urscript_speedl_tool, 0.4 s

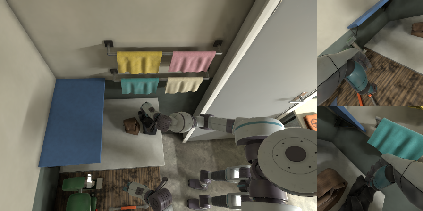R -3 1214 628, -23 90 36, -47 -43 77, 0, tips 20 50 153, 34 62 154, 5 61 155. L -27 1185 101, -6 100 2, 96 6 -29, 62, tips 21 -17 153, 30 -99 154, 6 -99 154. Base. Camera 2227, 7 87 48, 100 -8 0

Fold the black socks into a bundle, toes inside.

speedl(in_tool([0.024, -0.081, -0.053, -0.41, -0.02, 0.03]), a=5) # right
rq_move(255) # right
set_thumb([0.000, 0.000, 0.000]) # right
set_index([0.000, 0.000, 0.000]) # right
set_middle([0.000, 0.000, 0.000]) # right
speedl(in_tool([0.000, 0.000, 0.000, 0.00, 0.00, 0.00]), a=5) # left
rq_move(123) # left
set_thumb([0.000, 0.000, 0.000]) # left
set_index([0.000, 0.000, 0.000]) # left
set_middle([0.000, 0.000, 0.000]) # left
set_base([0.000, 0.000, 0.000])
